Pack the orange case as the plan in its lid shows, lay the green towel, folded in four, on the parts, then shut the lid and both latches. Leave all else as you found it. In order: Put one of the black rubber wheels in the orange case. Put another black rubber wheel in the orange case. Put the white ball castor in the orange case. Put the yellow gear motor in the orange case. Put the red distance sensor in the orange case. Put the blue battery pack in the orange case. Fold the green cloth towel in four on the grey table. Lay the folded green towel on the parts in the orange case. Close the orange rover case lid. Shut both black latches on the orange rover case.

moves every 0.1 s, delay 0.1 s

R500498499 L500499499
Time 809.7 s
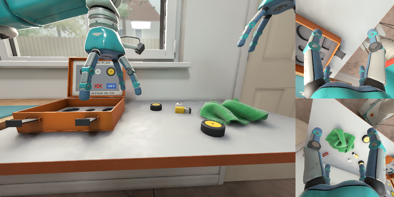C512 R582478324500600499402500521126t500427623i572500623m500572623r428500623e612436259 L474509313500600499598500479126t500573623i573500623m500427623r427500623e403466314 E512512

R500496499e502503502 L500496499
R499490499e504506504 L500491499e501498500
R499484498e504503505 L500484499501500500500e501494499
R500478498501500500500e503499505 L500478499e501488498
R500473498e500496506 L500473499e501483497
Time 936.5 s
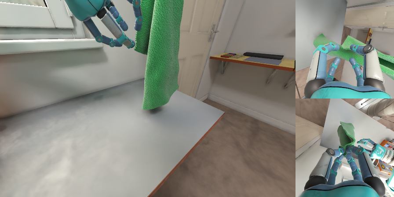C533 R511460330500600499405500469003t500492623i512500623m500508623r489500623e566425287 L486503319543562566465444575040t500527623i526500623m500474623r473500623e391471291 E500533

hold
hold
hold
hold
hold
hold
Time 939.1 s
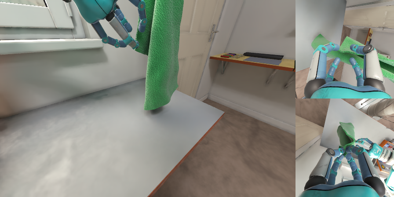C533 R511460330500600499405500469003t500492623i512500623m500508623r489500623e566425287 L489503322543562566465444575040t500527623i526500623m500474623r473500623e393472292 E500533

L510501519
L507501514e508499503
L503500508
hold
hold
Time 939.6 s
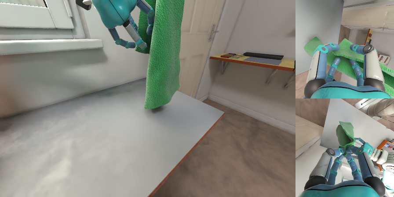C533 R511460330500600499405500469003t500492623i512500623m500508623r489500623e566425287 L492505330543562566466444575040t500527623i526500623m500474623r473500623e397472294 E500533

Lt500496500i496500500m500503500r503500500
Li495500500m500504500r504500500
Lt500496500i495500500m500504500
Lt500496500i495500500m500504500r504500500
Lt500496500i495500500m500504500r504500500
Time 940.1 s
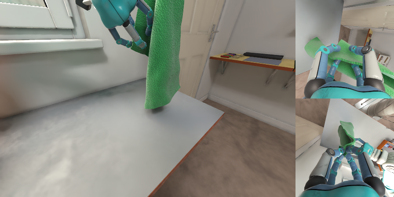C533 R511460330500600499405500469003t500492623i512500623m500508623r489500623e566425287 L492505330543562566465444575032t500522623i522500623m500477623r477500623e397472294 E500533

Lt500496500i495500500m500504500r504500500
Lt500496500i495500500m500504500r504500500
Lt500496500i495500500m500504500r504500500
Lt500496500i495500500m500505500r504500500
Lt500496500i495500500m500505500r504500500
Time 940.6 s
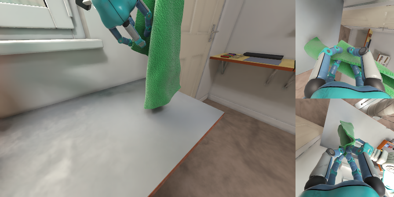C533 R511460330500600499405500469003t500492623i512500623m500508623r489500623e566425287 L492505330543562566465444575020t500516623i515500623m500483623r482500623e397472294 E500533

Lt500496500i494500500m500505500r504500500
Lt500496500i494500500m500505500r504500500
Lt500496500i494500499m500505500r505500500
Lt500496500i493500499m500505500r505500500
Lt500495500i493500500m500506499r505500500
Lt500494500i491500501m500507499r506500500
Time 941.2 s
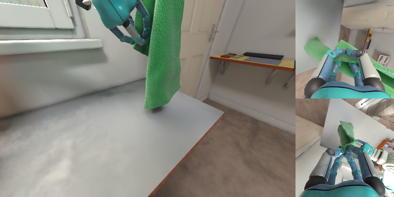C533 R511460330500600499405500469003t500492623i512500623m500508623r489500623e566425287 L492505330543562566465444575009t500511624i509500624m500488624r487500624e397472294 E500533

Lt500493499i490500500m500508499r507500499
Lt500497498i496500496m500511499r509500498
Li496500495m500513499r505500498
Lt500489494i484500492m500517493r513500493
Lt500478488i467500482m500530478r528500482
